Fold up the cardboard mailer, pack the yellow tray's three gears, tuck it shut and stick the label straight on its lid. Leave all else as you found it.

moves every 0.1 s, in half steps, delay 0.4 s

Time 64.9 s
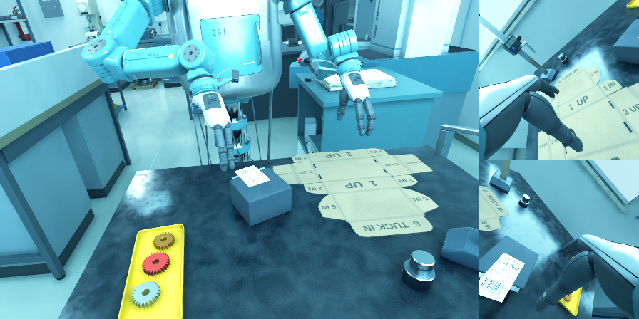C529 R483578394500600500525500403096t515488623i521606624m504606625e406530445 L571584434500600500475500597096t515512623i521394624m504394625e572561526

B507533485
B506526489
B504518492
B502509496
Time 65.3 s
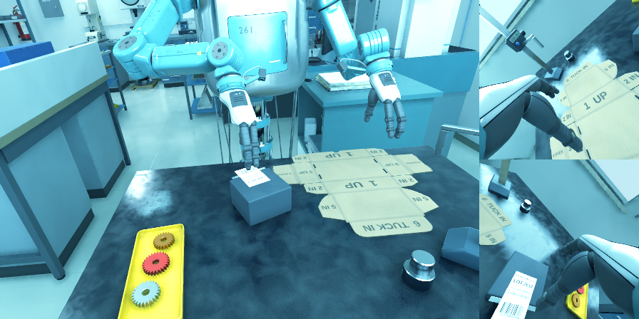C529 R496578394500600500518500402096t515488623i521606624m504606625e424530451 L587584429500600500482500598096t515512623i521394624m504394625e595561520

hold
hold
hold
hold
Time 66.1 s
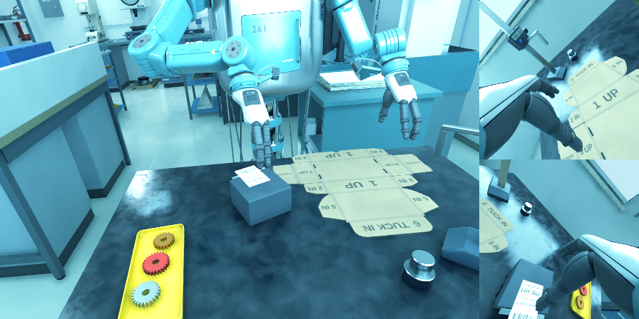C529 R502578394500600500515500401096t515488623i521606624m504606625e433530454 L594584426500600500485500599096t515512623i521394624m504394625e607561516

Re499504497 L500498500e502506496
Re498510495 Le503514493
Re497514492 Le504520491
Re495516491 Le504522487
Re496520489 Le505526485
Re495524487 Le507530481
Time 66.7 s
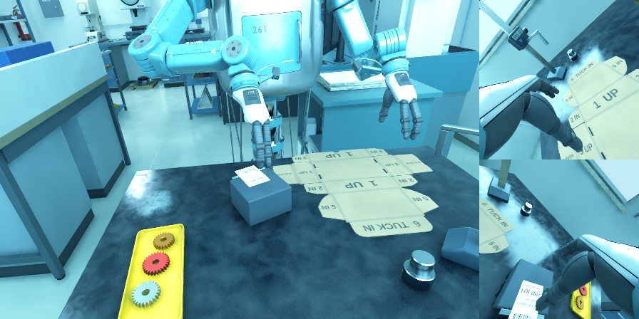C529 R502578394500600500515500401096t515488623i521606624m504606625e433530453 L594583426500600500485500599096t515512623i521394624m504394625e607561515

R500498500e496526485 L500498500e508534479
Re496526485 Le508536475
Re497528483 Le506536474
Re497528483 Le507536472
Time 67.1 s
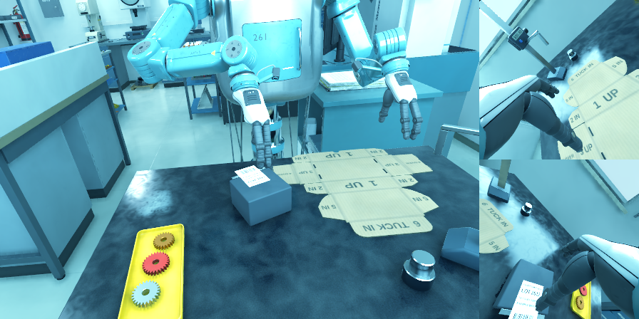C529 R502578394500600500515500401096t515488623i521606624m504606625e432534452 L594583426500600500485500599096t515512623i521394624m504394625e608566513

Re500528482 Le508534470
Re500528482 Le506534470
Re500528482 Le506534470
Re500526482 L500500500e505532467
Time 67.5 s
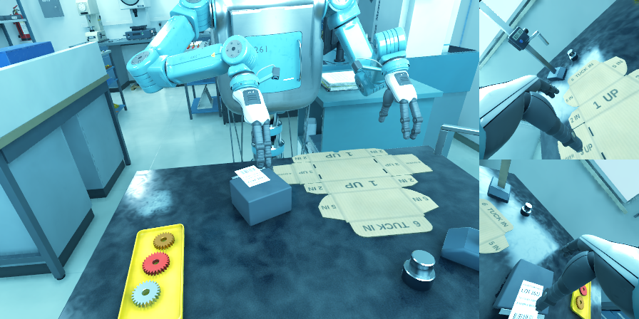C529 R502578394500600500515500401096t515488623i521606624m504606625e431540448 L594583426500600500485500599096t515512623i521394624m504394625e609574508

Re502524483 Le506528470
Re501520485 Le504524473
R500502500e502516487 L500502500e502520477
Re501514489 Le502516483
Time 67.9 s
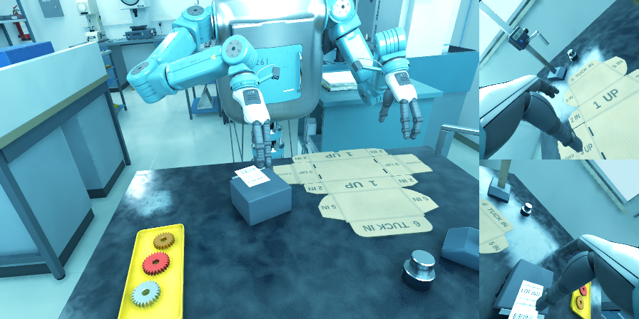C529 R502578395500600500515500401096t515488623i521606624m504606625e431546445 L594583426500600500485500599096t515512623i521394624m504394625e611581502

hold
Re502506496 Le501506494
hold
hold
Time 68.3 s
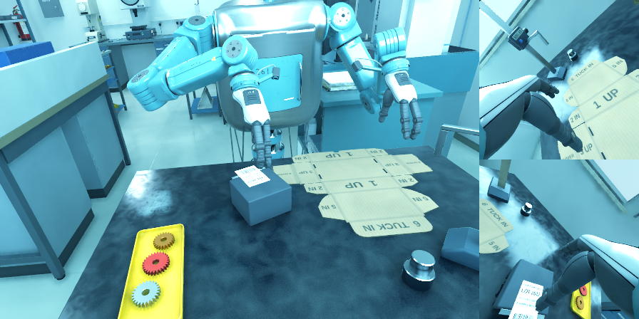C529 R502578394500600500515500401096t515488623i521606624m504606625e431550441 L594583426500600500485500599096t515512623i521394624m504394625e612586496

hold
hold
hold
Li498500500m500513500
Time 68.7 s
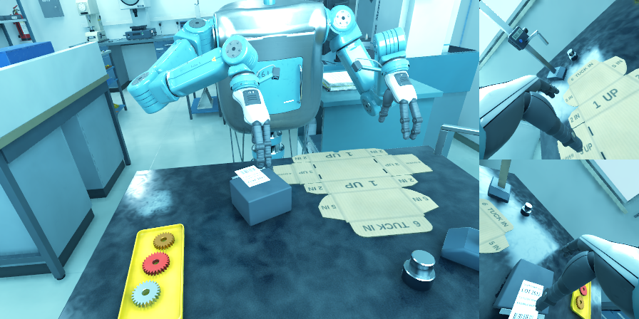C529 R502578394500600500515500401096t515488623i521606624m504606625e431552440 L594583426500600500485500599096t515512623i521394624m504394625e612588494

Li496500500m500539491
Li495500500m501557468
Lm502547453
Li498500500m502524459
hold
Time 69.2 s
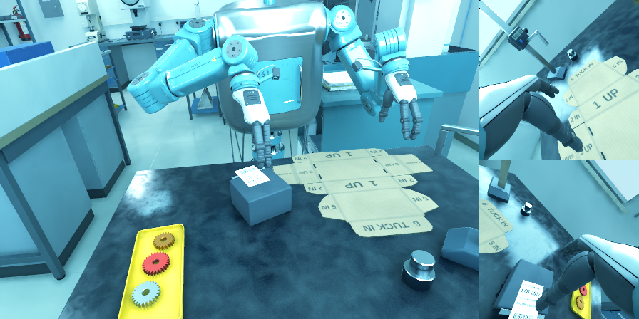C529 R502578394500600500515500401096t515488623i521606624m504606625e431552440 L594583426500600500485500599096t515512623i521394624m504396625e612588494

hold
Lm500501498
hold
Ri498500500m500487500
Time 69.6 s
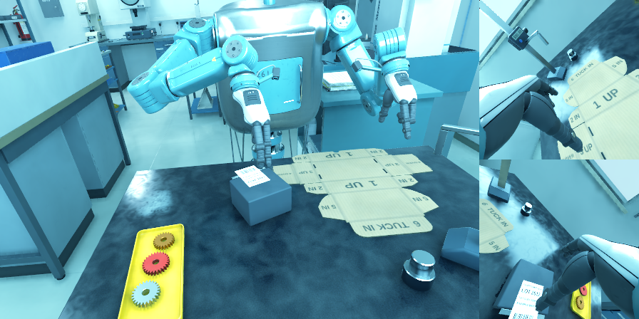C529 R502578394500600500515500401096t515488623i521606624m504606625e431552440 L594583426500600500485500599071t515512623i516396624m506455582e612588494

Ri496500500m500461491
Ri495500500m501443468
Rm502452453
Ri498500500m502475459
hold
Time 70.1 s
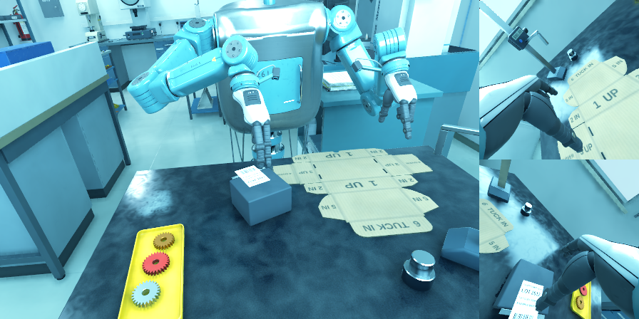C529 R502578394500600500515500401096t515488623i521606624m504604625e431552440 L594583426500600500485500599071t515512623i516395624m506457575e612588494

hold
Rm500500498
R507506503500494500500t500504501i499496501 L499504502500506500500t500496501i499504501
R523518513498480499500t500510501i499490501 L493514505500520500500t500490501i499509501
